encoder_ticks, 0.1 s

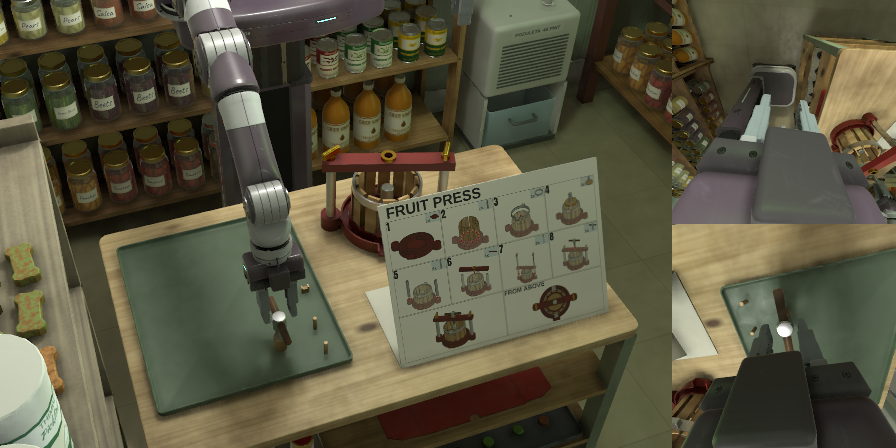R joints 1 88 4 30 0 47 0, 662 -195 986, 17 0 -98, 0 -100 0, 38. L joints 82 2 41 127 2 11 -2, 92 408 1132, 0 -1 -100, 99 -14 1, 38. Torso joints 939. Base. Camera 1646 -447 2173, -68 25 -69, 34 94 1
2055,3053,2095,2394,2048,2583,2043,38,2985,2068,2509,3491,2071,2178,2023,38,939,0,0,2048

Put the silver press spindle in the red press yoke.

2055,3105,2072,2358,2048,2590,2043,38,2985,2069,2509,3491,2071,2178,2023,38,939,0,0,2048
